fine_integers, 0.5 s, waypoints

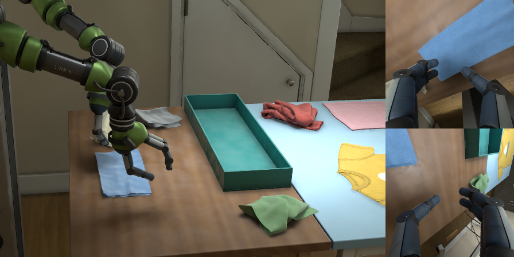R 308 -237 113, 62 1 -78, 78 -5 62, 36, tips 0 -27 145, 12 26 147, -12 26 147. L 209 17 94, 20 5 -98, -57 -80 -16, 44, tips 0 31 145, 12 -30 146, -12 -30 146. Base. Camera 127 -1543 788, 18 90 -39, 98 -18 4
30756,-23703,11270,18890,17954,6667,3571,0,-2685,14521,1151,2599,14677,-1152,2593,14662,20917,1709,9432,-28725,9348,-2645,4362,0,3111,14535,1151,-2954,14639,-1152,-2967,14630,0,0,0

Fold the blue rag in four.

42130,-28783,10495,18197,16678,7932,3578,0,-2699,14542,1151,2582,14652,-1152,2640,14655,24180,-3071,6645,-31416,193,-243,4398,0,3150,14533,1151,-2966,14633,-1151,-2978,14623,-8,-2,0
